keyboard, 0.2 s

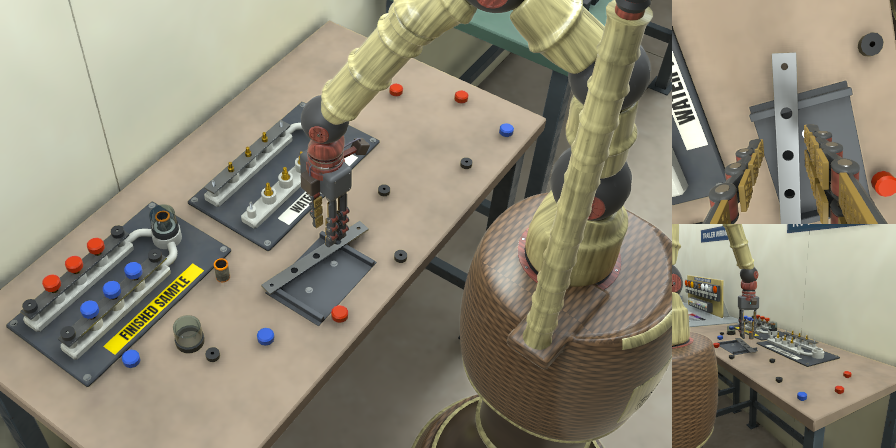R -23 1332 1150, 0 100 0, 65 0 -76, 40. Base. Camera 2297, 0 76 66, 100 0 0

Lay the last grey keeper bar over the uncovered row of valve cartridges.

> d1 f1 s1
